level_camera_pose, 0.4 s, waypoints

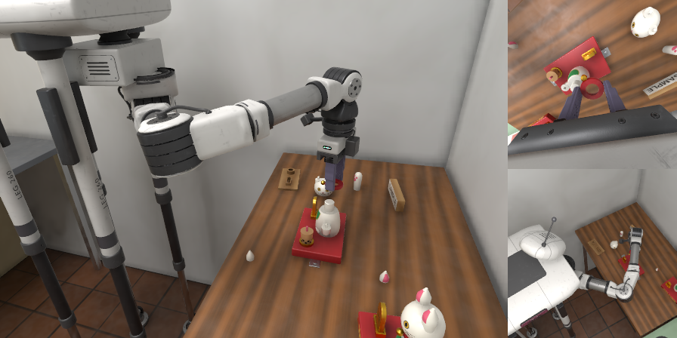R 173 390 664, 1 100 0, 56 0 83, 41. Base. Camera 531, -2 47 88, 100 4 0
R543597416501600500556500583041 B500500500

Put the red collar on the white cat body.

R539598407501600500560500580027 B499500500
